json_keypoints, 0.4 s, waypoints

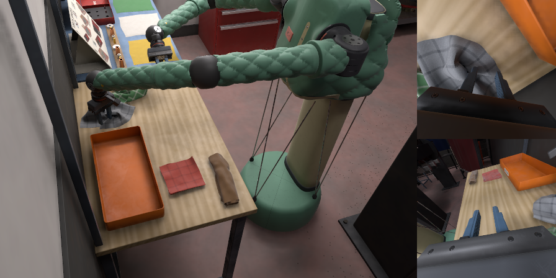R 679 -208 1005, 0 93 -38, 100 0 0, 28. L 983 -78 887, 0 0 -100, 83 55 0, 40. Base. Camera 966 1176 2011, -25 -65 -72, -95 31 5
{"right": {"points": [680.0, -318.7, 1050.3, 655.3, -207.8, 1004.8, 703.6, -207.5, 1004.8]}, "left": {"points": [983.9, -78.5, 1006.9, 1008.2, -61.9, 886.8, 958.4, -94.8, 887.0]}, "base": [0.0, 0.0, 0.000]}

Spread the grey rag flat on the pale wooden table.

{"right": {"points": [679.3, -318.5, 1051.0, 654.6, -207.5, 1005.4, 702.9, -207.3, 1005.4]}, "left": {"points": [982.9, -76.7, 994.2, 1007.5, -61.2, 874.0, 956.9, -92.9, 874.4]}}
